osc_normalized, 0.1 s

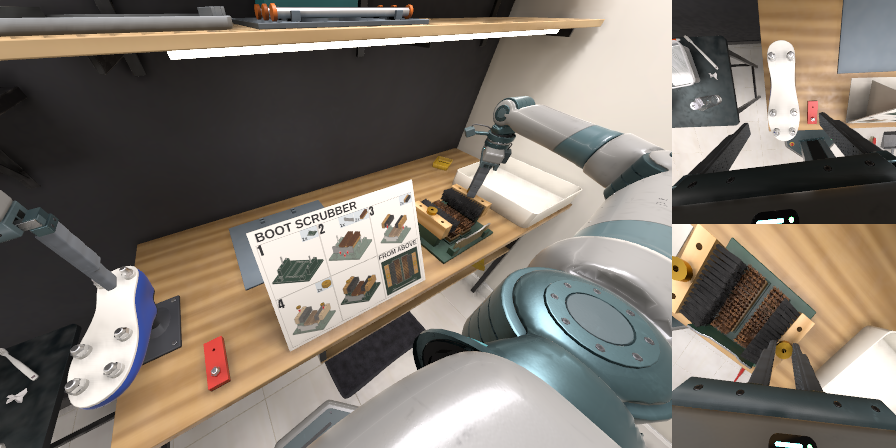R 384 -804 126, 1 0 -100, 46 -89 0, 29. L 469 200 290, 0 0 -100, 0 -100 0, 128. Base. Camera 122 -49 584, 59 -41 -69, -57 -83 0

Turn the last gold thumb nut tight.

[0.002, -0.002, -0.002, -0.002, 0.002, -0.331, 1.00, 0.000, 0.000, 0.000, 0.000, 0.000, 0.000, -1.00, 0.000, 0.000, 0.000]
